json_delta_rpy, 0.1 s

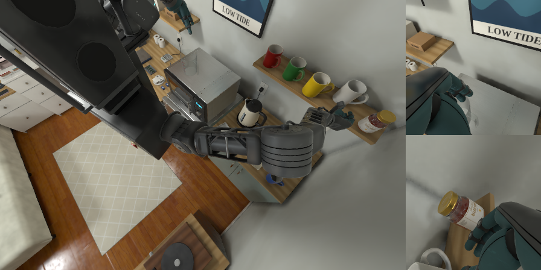R 529 -741 1426, 97 -13 -23, -20 -91 -35, 22, tips 15 28 125, 24 65 125, 6 65 125, -10 41 66. L 490 47 1567, 5 -44 -90, -81 -54 22, 96, tips 15 12 123, 21 -106 124, 4 -106 125, -13 -107 122. Base. Camera -103 -424 2000, 32 24 -92, 54 -84 -3

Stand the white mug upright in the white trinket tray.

{"right": {"position": {"x": 10.8, "y": -7.9, "z": -1.2}, "rotation": {"roll": -0.4, "pitch": 0.2, "yaw": -1.1}, "grip": 0.22}}
